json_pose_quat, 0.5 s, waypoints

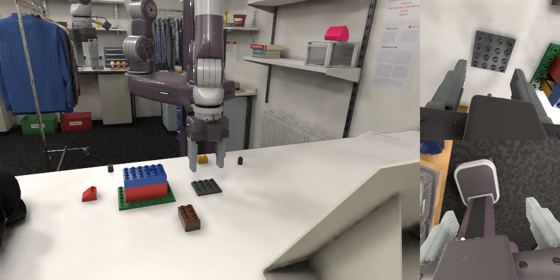R 306 -170 270, 0 0 -100, 0 -100 0, 94. L 338 439 67, 0 0 -100, 88 -48 0, 62. Base. Camera 827 844 364, -73 -59 -34, -64 77 3
{"right": {"position": [0.306, -0.170, 0.270], "rotation": [0.000, 1.000, 0.000, -0.001], "gripper": 0.094}, "left": {"position": [0.338, 0.439, 0.067], "rotation": [0.000, 0.861, 0.508, 0.001], "gripper": 0.062}, "base": [0.000, 0.000, 0.000]}

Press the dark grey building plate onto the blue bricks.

{"right": {"position": [0.305, -0.171, 0.270], "rotation": [0.000, 1.000, 0.000, 0.000]}, "left": {"position": [0.343, 0.442, 0.040], "rotation": [0.003, 0.871, 0.492, 0.003]}, "base": [-0.001, 0.000, 0.000]}
